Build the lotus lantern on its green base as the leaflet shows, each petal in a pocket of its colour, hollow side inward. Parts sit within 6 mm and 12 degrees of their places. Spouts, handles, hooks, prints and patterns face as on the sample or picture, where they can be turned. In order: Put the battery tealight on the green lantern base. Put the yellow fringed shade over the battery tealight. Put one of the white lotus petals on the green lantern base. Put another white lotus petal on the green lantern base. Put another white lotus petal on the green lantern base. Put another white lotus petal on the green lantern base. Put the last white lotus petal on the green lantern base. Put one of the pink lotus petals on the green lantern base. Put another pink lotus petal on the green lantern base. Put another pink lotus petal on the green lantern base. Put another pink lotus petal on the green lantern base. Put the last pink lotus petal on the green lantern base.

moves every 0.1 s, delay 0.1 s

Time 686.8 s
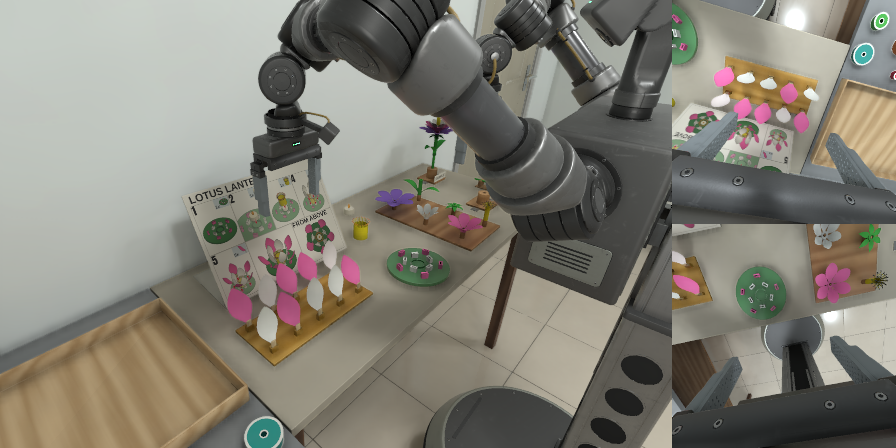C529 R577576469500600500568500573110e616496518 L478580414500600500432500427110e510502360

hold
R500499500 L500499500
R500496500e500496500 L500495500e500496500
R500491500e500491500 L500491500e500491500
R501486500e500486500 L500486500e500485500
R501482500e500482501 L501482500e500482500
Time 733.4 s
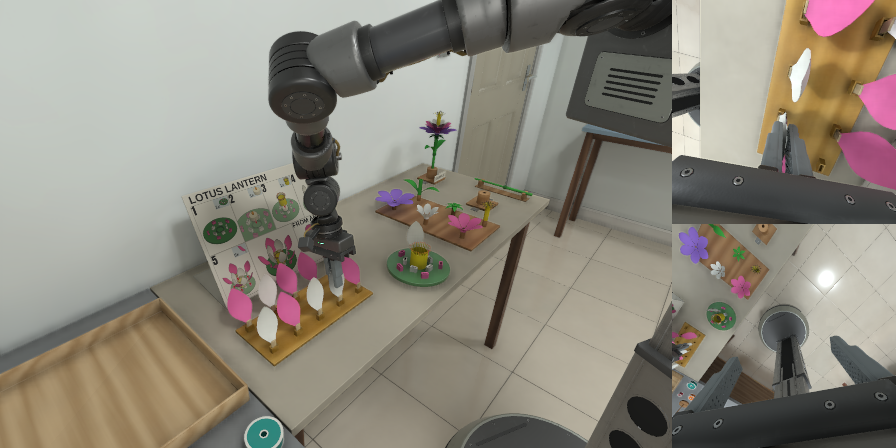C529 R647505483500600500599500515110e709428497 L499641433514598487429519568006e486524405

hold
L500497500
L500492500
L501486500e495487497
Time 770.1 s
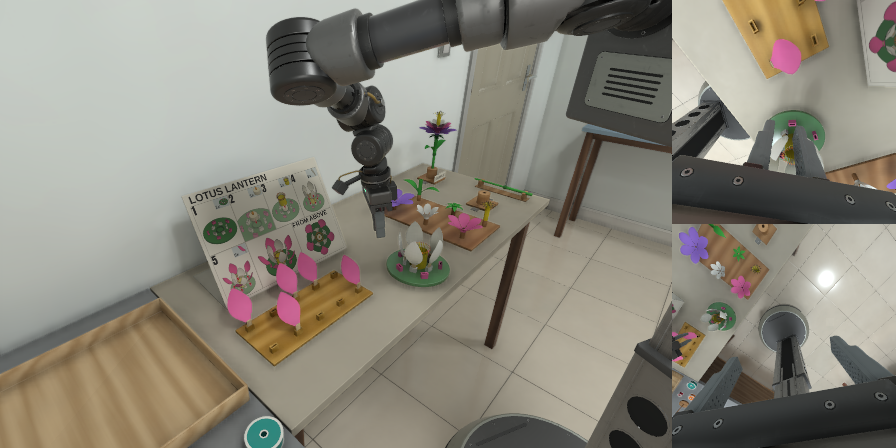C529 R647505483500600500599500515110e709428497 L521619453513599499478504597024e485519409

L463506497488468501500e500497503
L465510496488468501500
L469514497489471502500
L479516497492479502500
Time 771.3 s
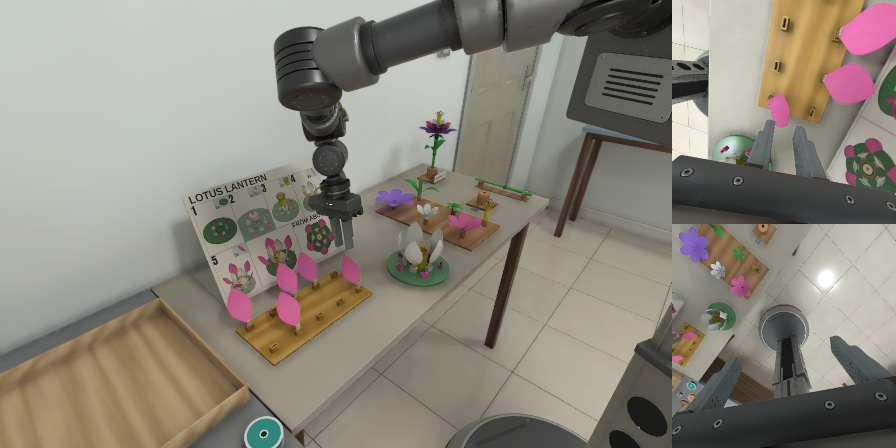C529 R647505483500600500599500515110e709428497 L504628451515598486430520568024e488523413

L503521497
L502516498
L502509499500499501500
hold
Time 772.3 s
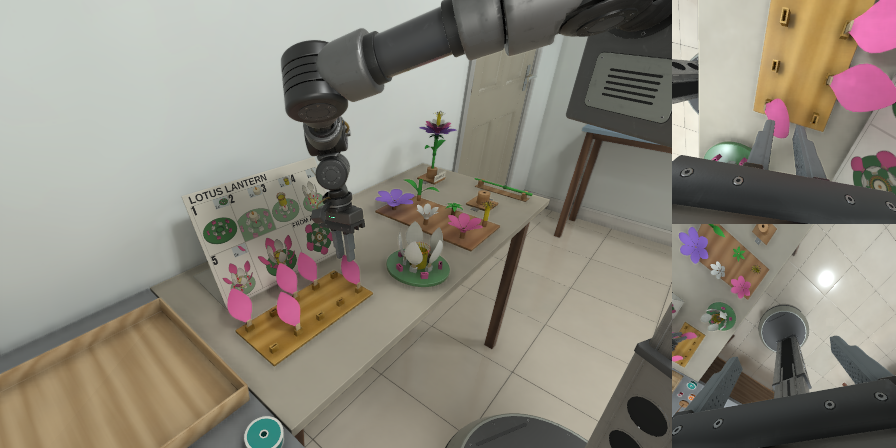C529 R647505483500600500599500515110e709428497 L505635450514598486429520568023e490527414

hold
hold
hold
L500497500
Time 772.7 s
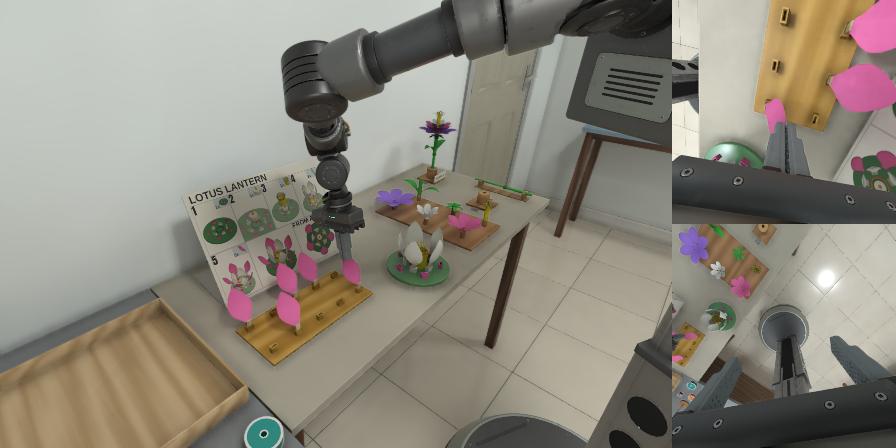C529 R647505483500600500599500515110e709428497 L505635450514598486429520568001e490527414

L500493500
L500486500
L501480501
L504475506500501500500
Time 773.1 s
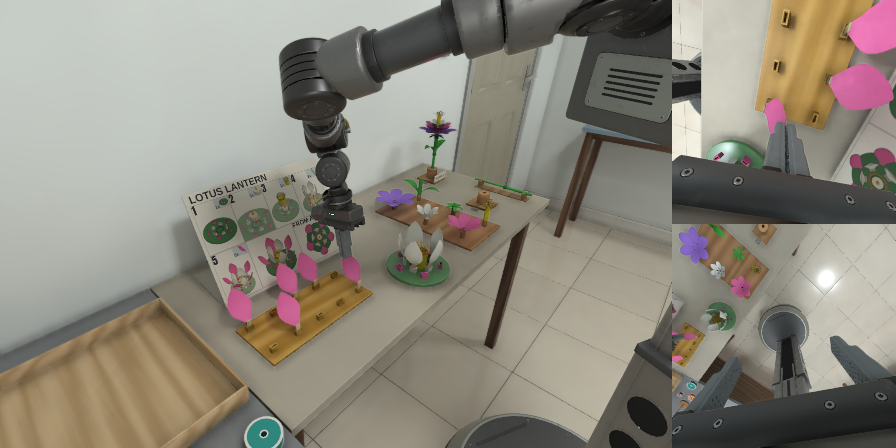C529 R647505483500600500599500515110e709428497 L505631450514598486429520568001e488524412

L509472513
L516470523500501499500e501485517
L522470530500502499500
L526471536
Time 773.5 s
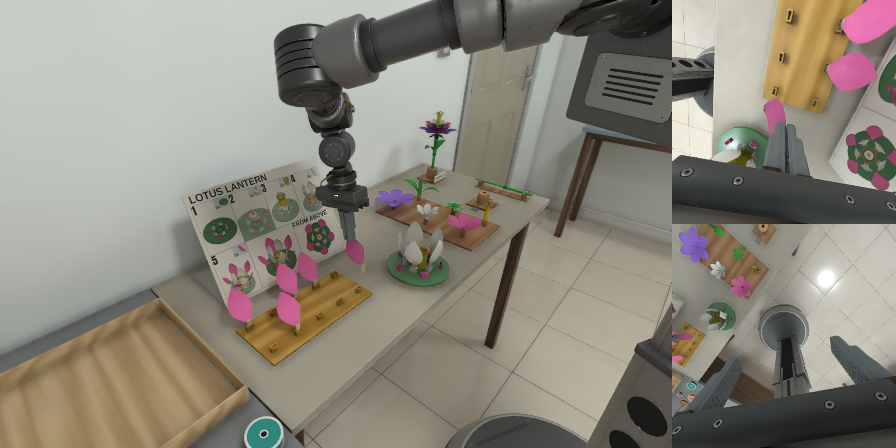C529 R647505483500600500599500515110e709428497 L509620456514598486430520569001e488519417

L529472540499502500500e515487539
L530473541499502500500e518478545
L530474541500502500500e520473546
L530477541500502500500e524475545
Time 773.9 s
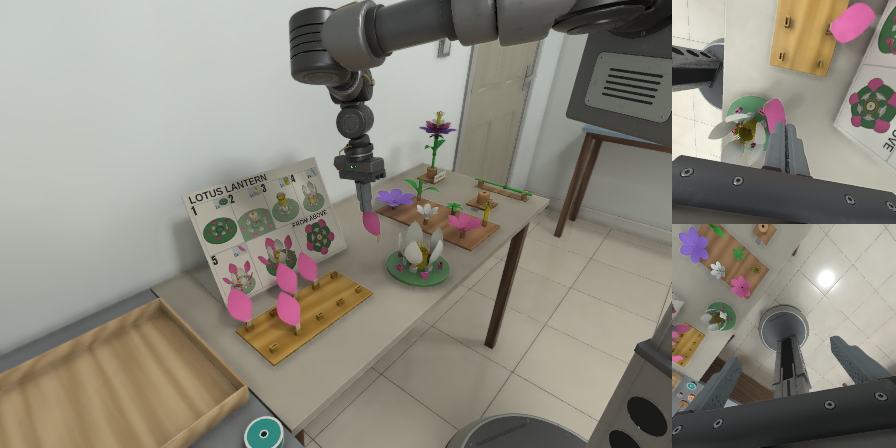C529 R647505483500600500599500515110e709428497 L521609472514598485432520571001e495511434

L531481542500502500500e528482542
L529497536500502500500
L525521524500502500500
L518540511500502500500
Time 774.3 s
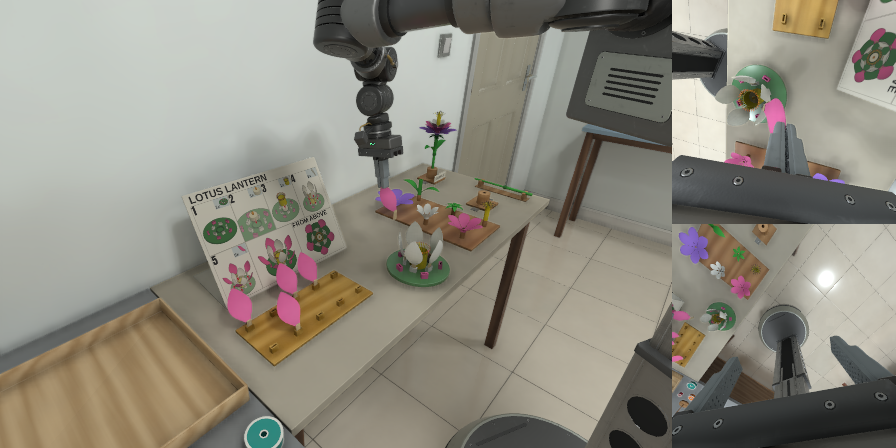C529 R647505483500600500599500515110e709428497 L532604487514598485434520572001e506509449

L511544502
L506539497501501500500
L504533496
L503526497
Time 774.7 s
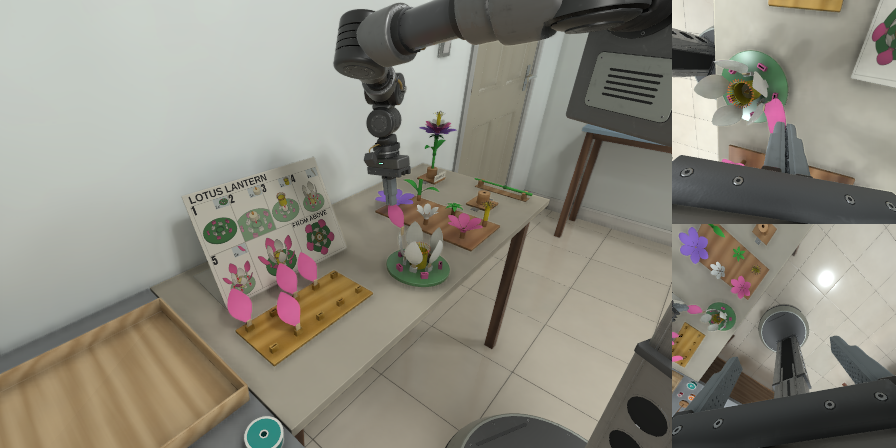C529 R647505484500600500599500515110e709428497 L537621488514598484436521574001e512520451

L502519497
L501512499
hold
L500501500
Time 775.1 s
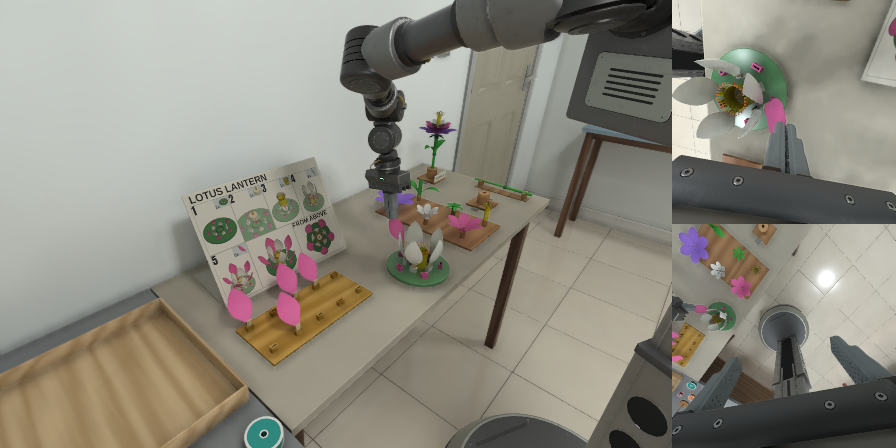C529 R647505484500600500599500515110e709428497 L538628488513598485436520574001e514524451

hold
hold
hold
L500501500
L500503501
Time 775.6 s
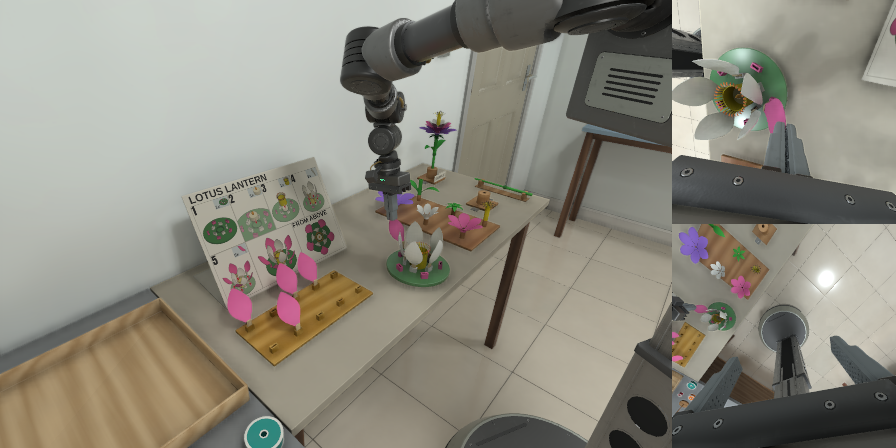C529 R647505483500600500599500515110e709428497 L538628488513598485436520574001e514524451

L500505501
L500505500
L500505500
L500505500
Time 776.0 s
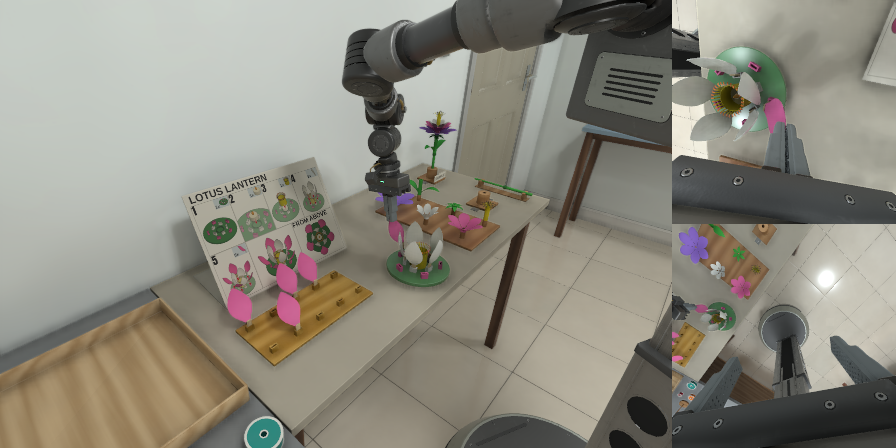C529 R647505483500600500599500515110e709428497 L537630488513598485436520574001e515525451

L500505500
L500506499
L501508499
L501499499
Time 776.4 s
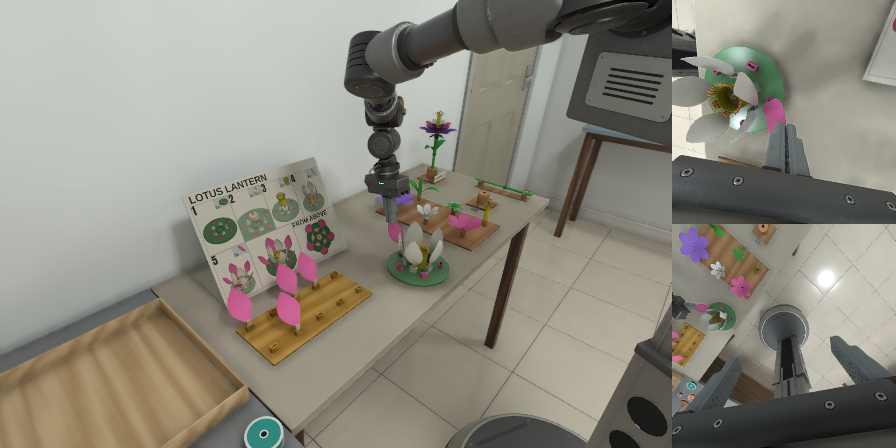C529 R647505483500600500599500515110e709428497 L537631488513598485436520574001e516526452

hold
hold
hold
hold
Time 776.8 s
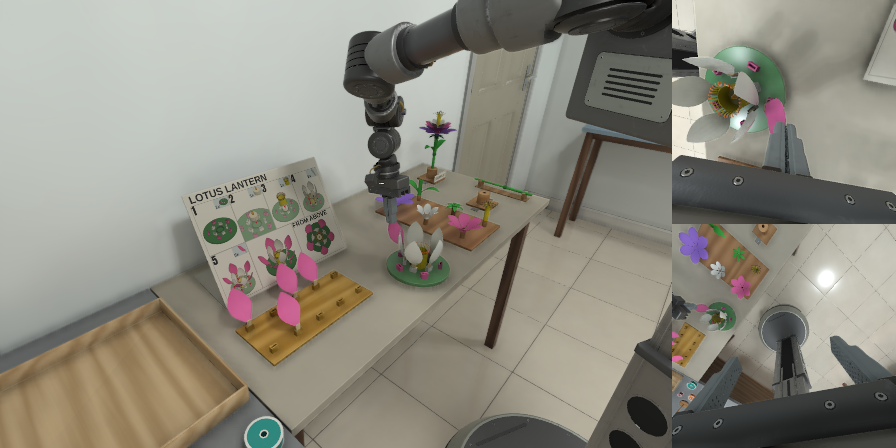C529 R647505483500600500599500515110e709428497 L537630488513598485436520574001e516525451

hold
L500501499
hold
L499502498
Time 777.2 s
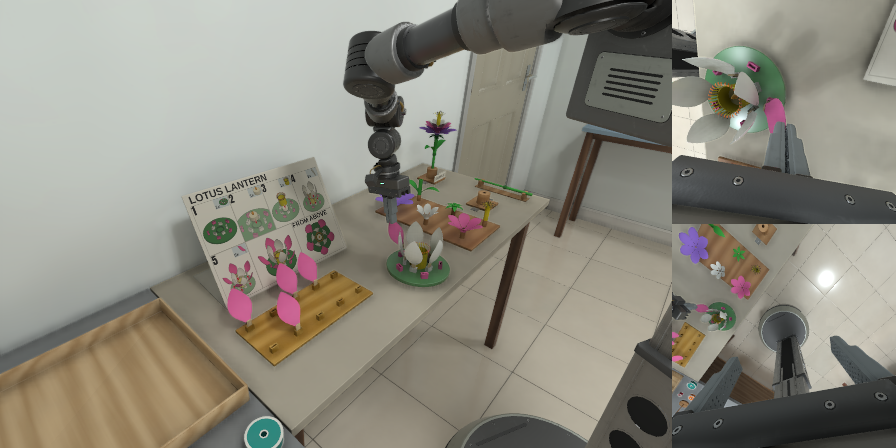C529 R647505484500600500599500515110e709428497 L537631488513598485436520574001e515525451

L499502499499499500500
L500503499
L500504500500500500500
L500504500
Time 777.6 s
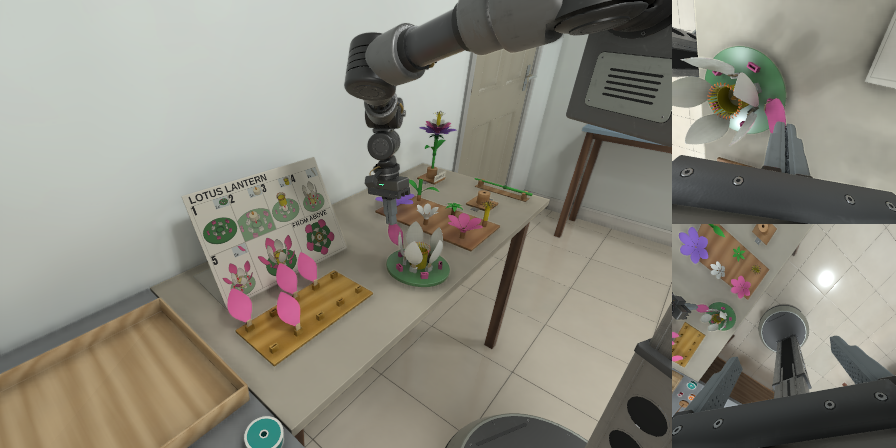C529 R647505483500600500599500515110e709428497 L537632488514598485435521573001e516526451

L500504500
L500503500
L500502500
hold
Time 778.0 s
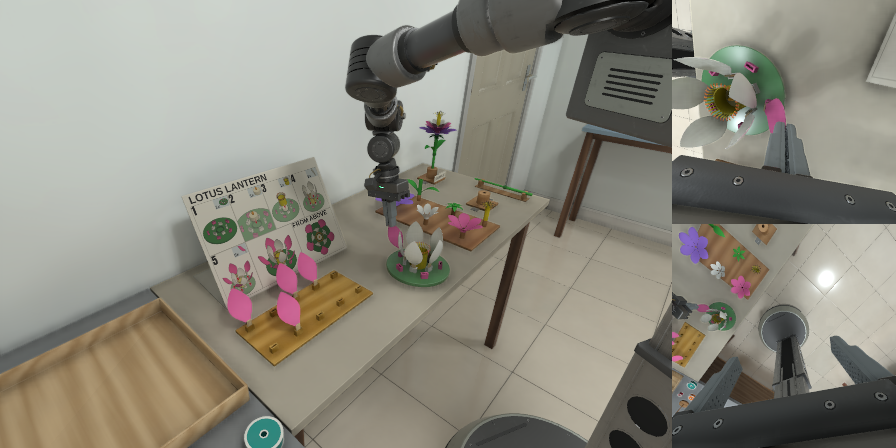C529 R647505483500600500599500515110e709428497 L537633488514598485435520573001e517527451

hold
hold
L500500500500500500525
hold
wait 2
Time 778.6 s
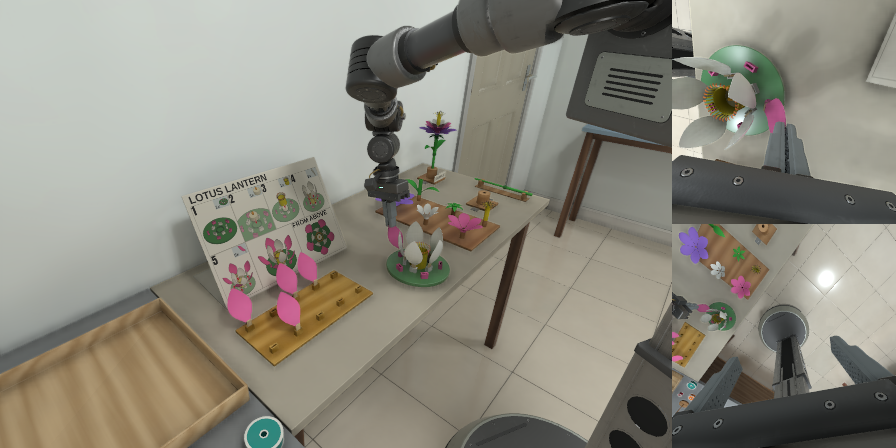C529 R647505483500600500599500515110e709428497 L537633488514598485435520573015e517527451

hold
hold
L500495500
L498487502
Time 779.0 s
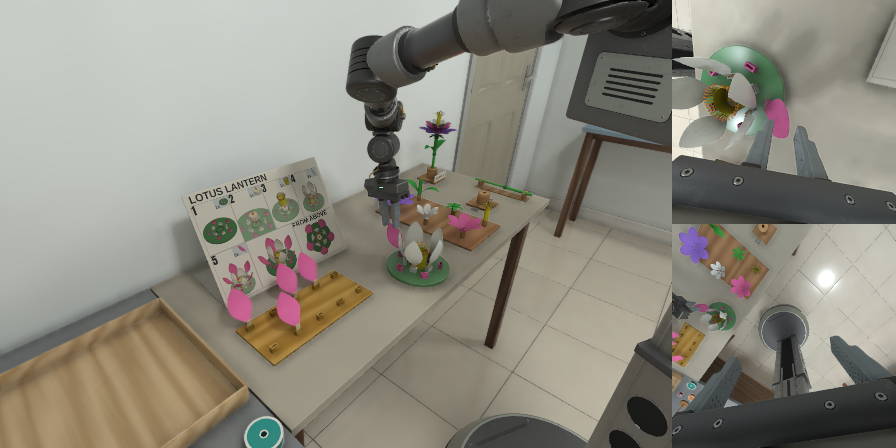C529 R647505483500600500599500515110e709428497 L537633488514598485435520573026e517527451

L493478501
L484473497
L474474490500499500500
L463481483
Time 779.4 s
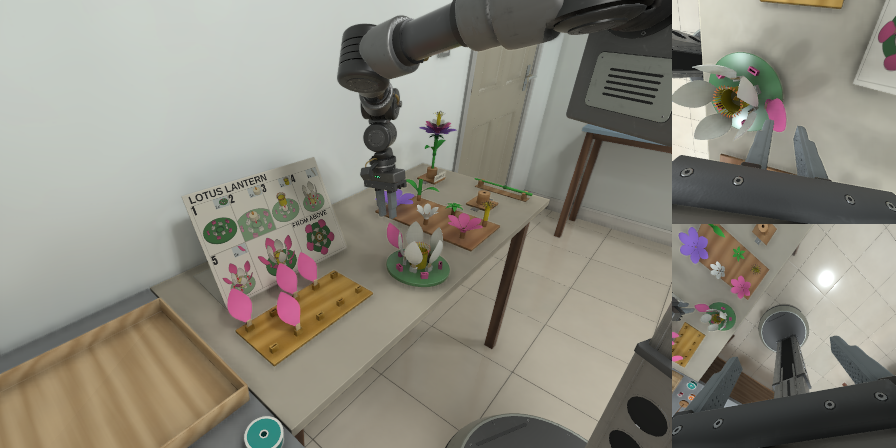C529 R647505484500600500599500515110e709428497 L531623487513598485435520573026e510520448

L456488476499498500500
L452493473
L452497472500498500500e475490473
L453499473500498500500
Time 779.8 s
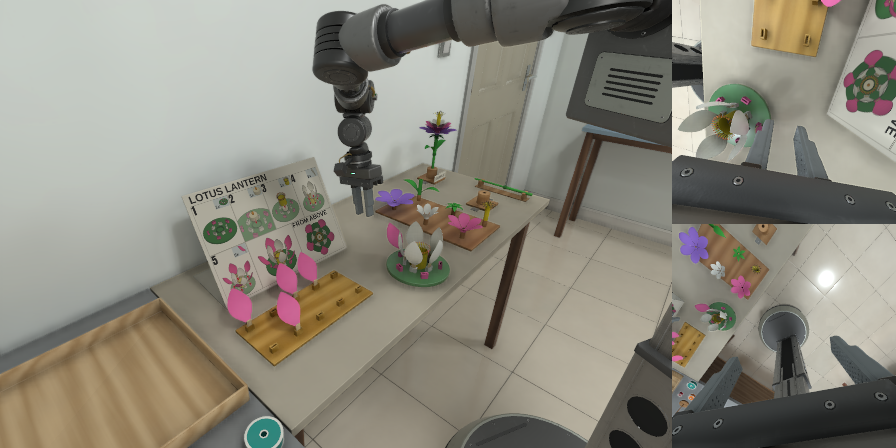C529 R647505483500600500599500515110e709428497 L513620477514598485433520572026e499516438

L453499472500498500500
L454499473500498500500
L454501472
L454503472500498500500
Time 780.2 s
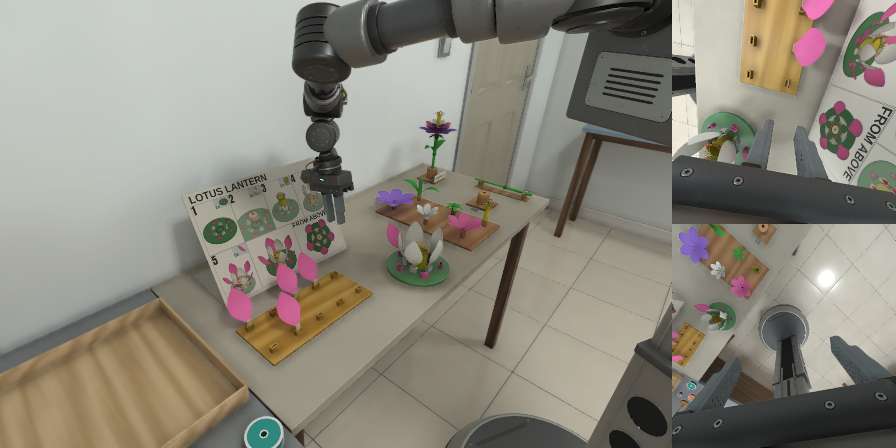C529 R647505483500600500599500515110e709428497 L494620466514598485431520570026e492514428

L457506473
L463510476500498500500
L471513480
L483515486
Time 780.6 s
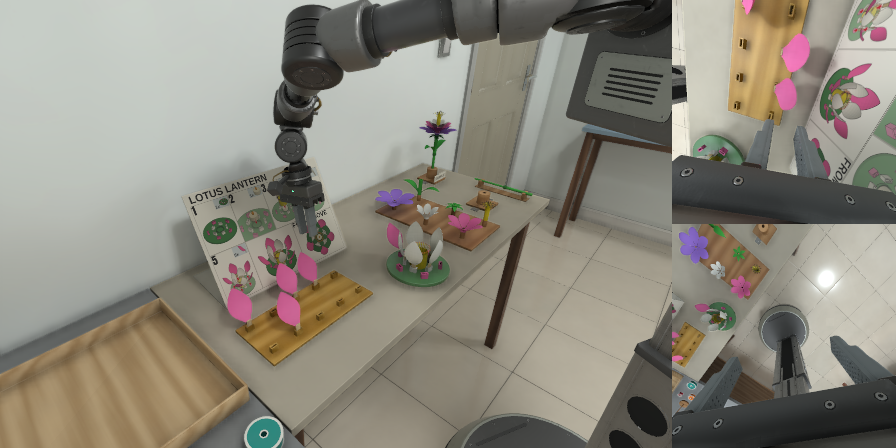C529 R647505483500600500599500515110e709428497 L479623456515598486430521568026e490516422

L493512493500500501500
L498507497
hold
L500500500
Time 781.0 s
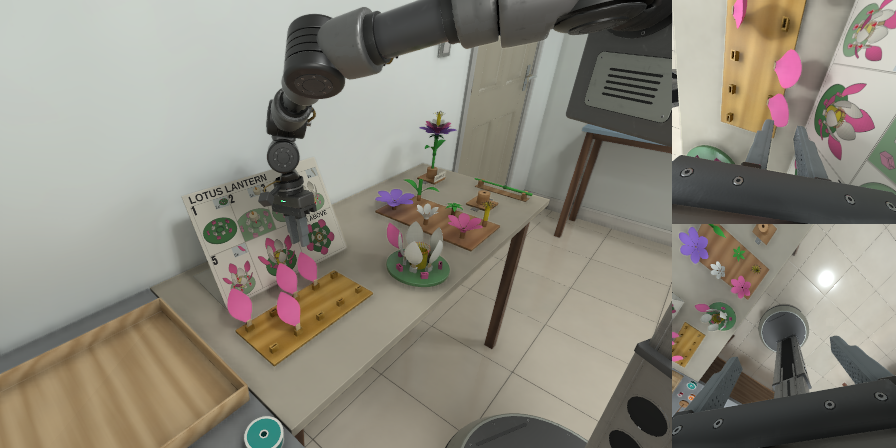C529 R647505483500600500599500515110e709428497 L477627454514598486430520568026e490519422

hold
L500501500
L502509499
L503517498
L503520497
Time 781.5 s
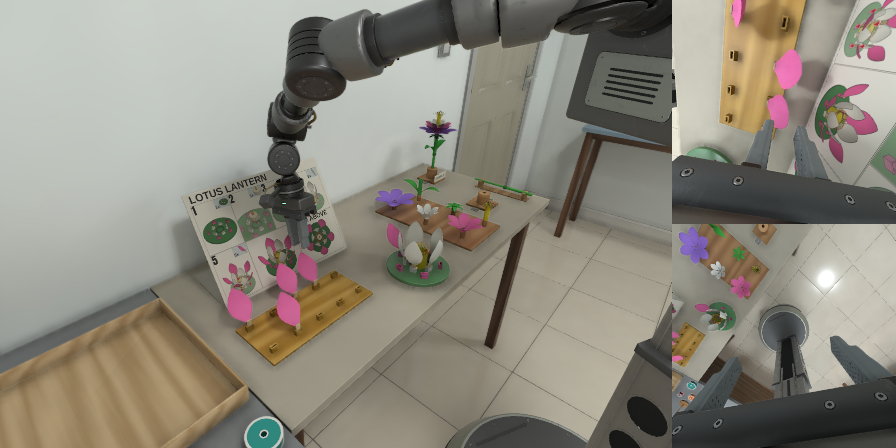C529 R647505483500600500599500515110e709428497 L478630453514598486430520568026e492521423

L503517497
L502510499
hold
hold
